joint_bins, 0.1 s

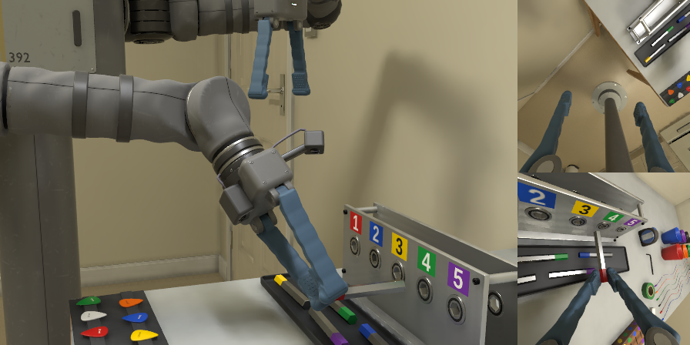R joints 71 10 -86 73 53 -73 -159, 731 31 71, 67 11 -73, 72 -32 62, 11. L joints 95 62 -77 124 -124 129 -148, 409 272 270, 0 0 -100, 24 -97 0, 124. Camera 1130 -425 313, -73 66 -18, 67 74 0

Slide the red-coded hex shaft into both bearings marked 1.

126 129 127 140 126 117 140 1 128 128 128 128 128 128 128 255
